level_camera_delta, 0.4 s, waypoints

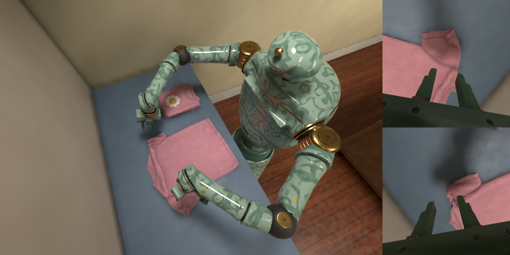R -243 827 438, -23 97 -9, 95 24 20, 40. L -53 819 105, -19 98 -10, -79 -21 -58, 36. Base. Camera 971, -2 89 46, 100 2 0

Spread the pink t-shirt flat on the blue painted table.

R496510498491543494500 L542491614511447496500 B500500500
